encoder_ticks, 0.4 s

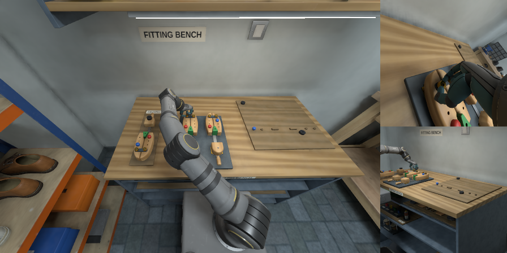R joints -56 63 -56 57 11 72 82, 580 178 61, 0 0 -100, 47 -89 0, 6, tips 14 26 90, 15 51 92, 6 38 53. Torso joints 474. Base. Head 0 49. Camera 18 159 623, 65 0 -76, 0 -100 0
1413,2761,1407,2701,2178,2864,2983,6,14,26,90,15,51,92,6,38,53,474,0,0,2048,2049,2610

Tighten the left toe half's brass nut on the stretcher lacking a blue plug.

1409,2756,1407,2710,2175,2855,2972,5,14,26,90,15,50,92,6,37,54,474,0,0,2048,2048,2610
